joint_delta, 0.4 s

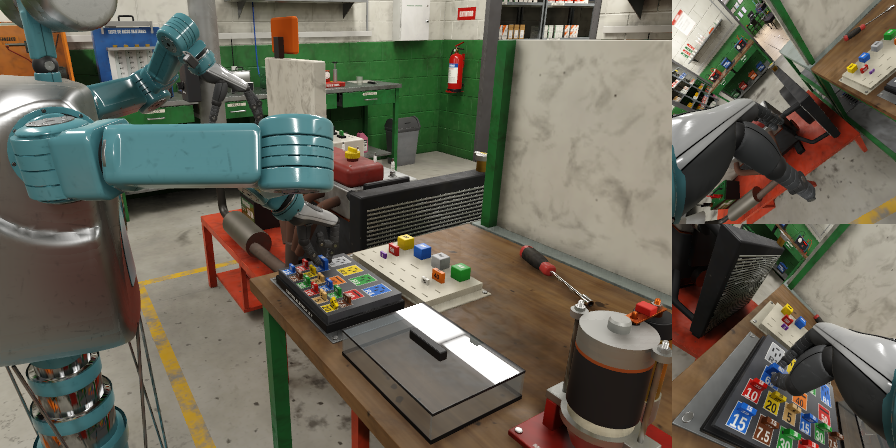R joints 102 39 -114 124 -144 75 -77, 490 -145 57, 9 0 -100, 99 -7 9, 1, tips 15 36 123, 16 60 126, 6 45 63. L joints 98 47 -56 128 73 -109 71, 443 187 288, 0 0 -100, -100 0 0, 96, tips 15 12 123, 21 -106 124, 4 -106 125. Torso joints 286. Base. Camera 72 -958 480, 45 82 -36, 87 -49 -2

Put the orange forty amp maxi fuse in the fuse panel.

R550527526499566487441504t500497500i499501500m500500503 L499500500500499500500500 B500500500
